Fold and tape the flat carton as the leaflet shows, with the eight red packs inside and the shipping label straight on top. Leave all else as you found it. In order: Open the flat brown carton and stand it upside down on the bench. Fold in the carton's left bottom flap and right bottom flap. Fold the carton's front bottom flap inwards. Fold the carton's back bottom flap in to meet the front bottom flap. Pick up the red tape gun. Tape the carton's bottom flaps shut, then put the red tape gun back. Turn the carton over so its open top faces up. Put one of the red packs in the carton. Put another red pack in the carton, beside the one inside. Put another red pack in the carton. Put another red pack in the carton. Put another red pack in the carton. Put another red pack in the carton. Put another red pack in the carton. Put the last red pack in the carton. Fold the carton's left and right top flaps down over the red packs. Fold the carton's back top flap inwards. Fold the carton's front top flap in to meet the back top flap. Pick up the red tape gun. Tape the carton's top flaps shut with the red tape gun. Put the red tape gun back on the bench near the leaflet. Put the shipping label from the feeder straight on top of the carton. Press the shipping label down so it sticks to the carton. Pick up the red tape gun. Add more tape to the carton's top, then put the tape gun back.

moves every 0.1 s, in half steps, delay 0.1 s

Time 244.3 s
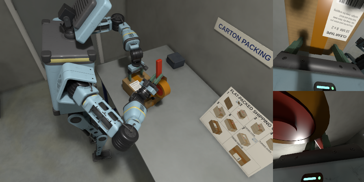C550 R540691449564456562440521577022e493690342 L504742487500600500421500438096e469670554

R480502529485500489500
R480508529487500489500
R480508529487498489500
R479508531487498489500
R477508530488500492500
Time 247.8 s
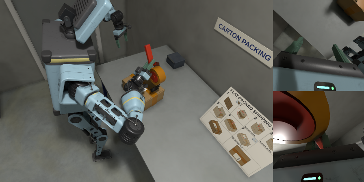C550 R528679464556460573447550568022e499687348 L476714554518598491453500412096e404662600

L492498523
L500500506500498500500
hold
L500502500
hold
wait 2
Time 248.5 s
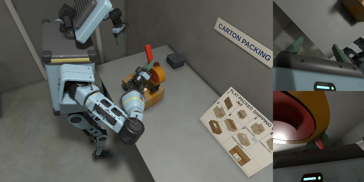C550 R528679464556460573447550568022e499687348 L475713558519598491456500410096e397663600

R500502500
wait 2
R499498502
hold
B501498501
B505493505
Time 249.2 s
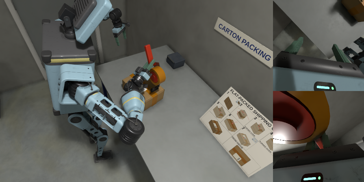C550 R528680464556460573446550568022e499687348 L475714558519598491456500410096e397663600

B510486510
B515479516
B520474520
R503500497 B523470522
B524468523
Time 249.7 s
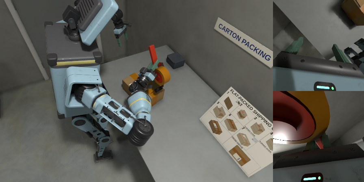C550 R537679463552460576443550565022e518687345 L480713555519598492460500408096e400663591

B524467524
B524468524
B522472521
B518477518
B513483514
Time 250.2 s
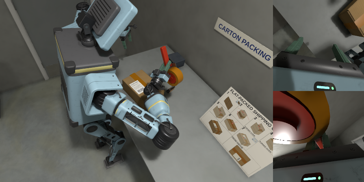C550 R553680462546460579438550561022e539687344 L488713549520598493468500405096e405663581

B508489509
hold
hold
hold
hold
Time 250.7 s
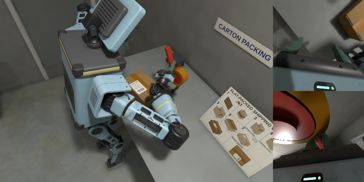C550 R558680463544460581436550559022e548687344 L491714547520598494470500404096e407663577

hold
R504500497500500500500
R511502492504502509500
R525506486511506522500
R549514471523510542500
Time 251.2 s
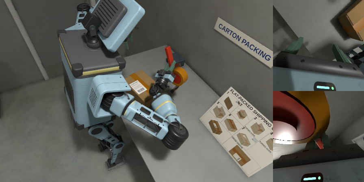C550 R559680462545461580435547560022e547687343 L491714548520598494470500404096e407663577

R571522458535514559500
R585528450543518570500
R590532445546520576500e496506495
R587536446545520578500e496496491
R585536445546520576500e495492488
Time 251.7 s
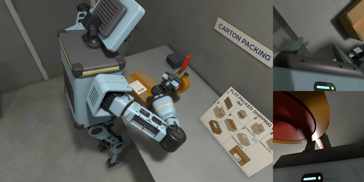C550 R577687451575472560435486574022e545691342 L491714548520598494470500404096e407663577

R579538444550522576500e495494488
R571542442551524574500e495494488
R562542442554530569500e496494491
R556544441558534566500e497496492
R544546442560538563500e497498494
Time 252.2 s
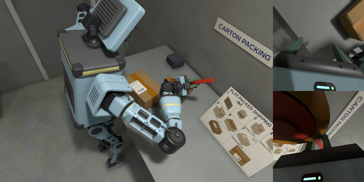C550 R598698436593509536484422560022e544689339 L491714548520598494470500404096e407663577

R535552442559542560500
R524544441560548554500
R515552440558552553500
R507550443558556549500
R502548445557560546500
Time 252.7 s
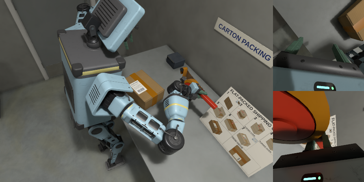C550 R607711420588546513546411504022e543690337 L491714548520598494470500404096e407663577

R498548447556562545500
R496546448556562543500e492500489
R494544452555564542500
R491540457553568541500
R485540463550570542500
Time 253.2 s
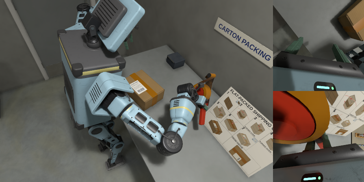C550 R607724406565576499557451434022e541692336 L491714548520598494470500404096e407663577

R483536468547570540500
R482530475543572538500
R480528478539574538500
R477526483536576539500e496508500
R475522487533576540500e495508497
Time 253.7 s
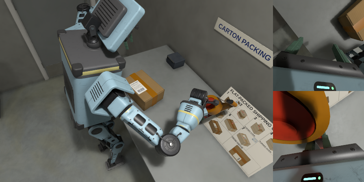C550 R602734398529596502506501400022e539696336 L491714548520598494470500404096e407663577

R473520491531578539500e493510496
R471520494531578541500e489514494
R475514496529576540500e485512490
R475516496527578539500e482512484
R477524497527578539500e475514478
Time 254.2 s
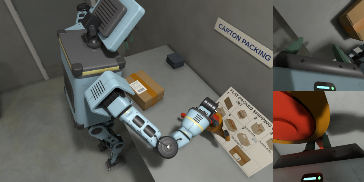C550 R595740395498598522434515426022e537699335 L491713548520598494470500404096e407663577

R479534498525572538500e472516476
R488558498518550525500e476522485
R495580497508524511500e482528500
R498574499501508503500e489526508
R500554500498502499500e495520509
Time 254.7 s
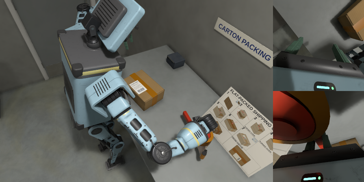C550 R590754395488589544404500473022e531705331 L491714547520598494470500404096e407663577

R498546499e498516508
R498538499498500499534
R501518498
hold
hold
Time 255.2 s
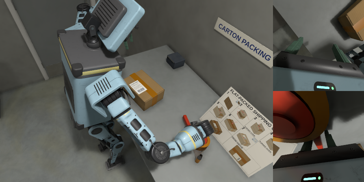C550 R590765395488589545404500474046e529709333 L491713548520598494470500404096e407663577

hold
hold
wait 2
R502498501
hold
hold
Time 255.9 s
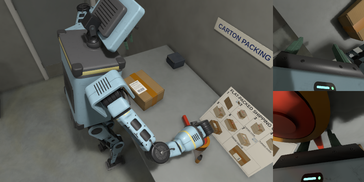C550 R590765395488589544404500474056e530709333 L491714548520598494470500404096e407663577

hold
R499480497
R501458494
R501422489500496500500
R497398489500486496500
R484404501499456484500
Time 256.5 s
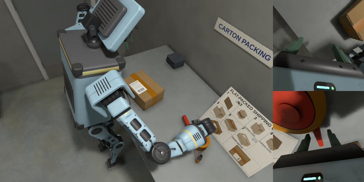C550 R591753393488589544404501471056e531703330 L491714548520598494470500404096e407663577

R469428516498428474500
R460448524498414470500
R462456525499410468500
R463460523499410468500
R462460525499408468500
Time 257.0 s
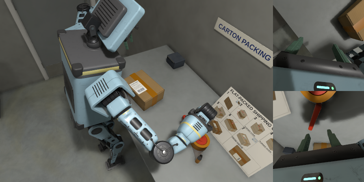C550 R582736398485593533448521417056e533698330 L491714548520598494470500404096e407663577

R462460525499410468500
R465458527499410468500
R466460525499412468500
R465460527499412468500
R465458527499410468500
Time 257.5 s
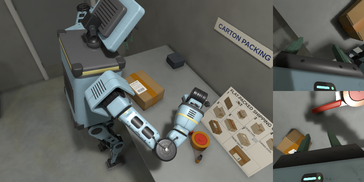C550 R573726404491597522525524406056e536696331 L491714548520598494470500404096e407663577

R467458528499410468500e514472503
R468462526500416470500e513468500
R472464524499424472500e511480506
R478474520499442479500
R486482513499464488500
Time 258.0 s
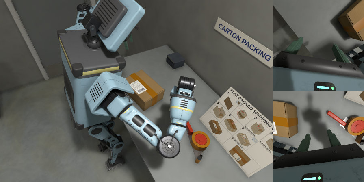C550 R565716411504598519589505454056e539691333 L491714548520598494470500404096e407663577

R493494505500482496500
hold
hold
hold
hold
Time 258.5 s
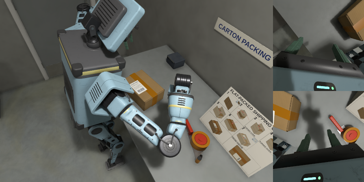C550 R563713413506598520596500471056e540690333 L491714548520598494470500404096e407663577

hold
hold
hold
hold
hold
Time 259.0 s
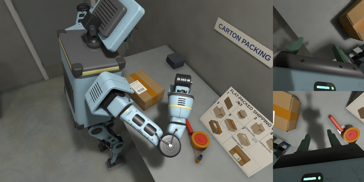C550 R563713413506598520596500470056e540690333 L491714548520598494470500404096e407663577

hold
hold
hold
hold
hold
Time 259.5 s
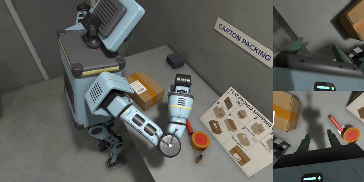C550 R563713413506598520596500470056e540690333 L491714548520598494470500404096e407663577

done
